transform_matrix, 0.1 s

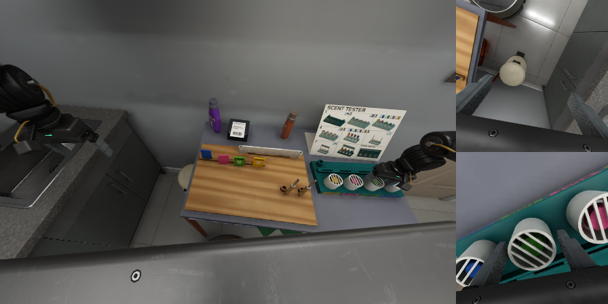R 355 -692 68, 0 0 -100, 34 94 0, 71. L 415 395 337, 0 0 -100, 4 100 0, 110. Base. Camera 122 -5 713, 57 -4 -82, -8 -100 0
right matrix: -0.940 0.342 0.003 0.355 0.342 0.940 0.000 -0.692 -0.002 0.001 -1.000 0.068; gripper: 0.071
left matrix: -0.999 0.044 0.000 0.415 0.044 0.999 0.002 0.395 0.000 0.002 -1.000 0.337; gripper: 0.110
base: 0.000 0.000 0.000

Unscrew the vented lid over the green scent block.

right matrix: -0.834 0.552 0.002 0.356 0.552 0.834 0.000 -0.692 -0.002 0.001 -1.000 0.068; gripper: 0.031
